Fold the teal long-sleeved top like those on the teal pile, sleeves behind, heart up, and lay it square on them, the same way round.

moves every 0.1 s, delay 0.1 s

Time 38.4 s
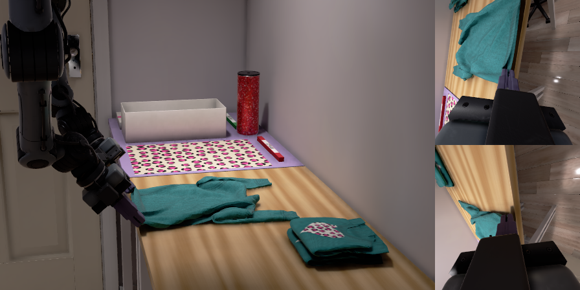C517 R457649585564576514426565485002e423546520 L447649635566566465426566485003e390535691

R483507495 L483508498501499498500
R487506496499500499500 L486506497
R494503497
L498501501
hold
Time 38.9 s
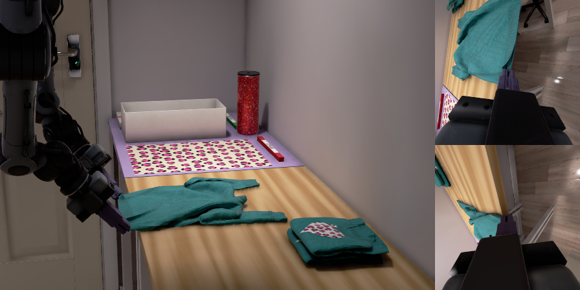C517 R450652584565574514427567485002e418547523 L440652633568565466428567484003e387536686

L499500500500500500500
hold
hold
R500500498500501500523 L499501500500500500522
hold
hold
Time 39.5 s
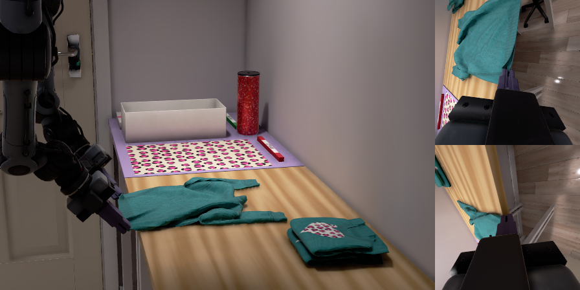C517 R450652584565574514427567485002e418547523 L440652633568565466428567485003e387536686

hold
hold
hold
R496498498 L495498500500500500503
R488495494e498500494 L487494500
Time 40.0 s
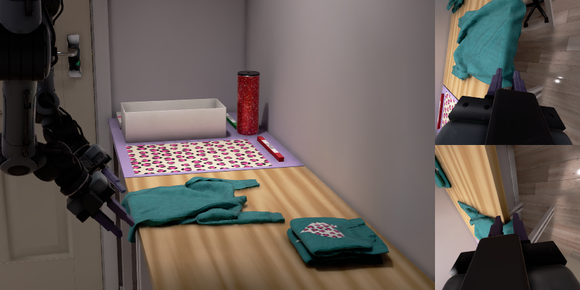C517 R450651583566574513427567485025e417547522 L439652633568565466428567485028e387536686

R482493491500500500505e496499491 L480492501
R481492490e494498490 L479492501
R487490492498497501508 L485490502499497502505
R496487496496492502500 L495487503498491505500
R504485499495488503504 L503485505497487506503
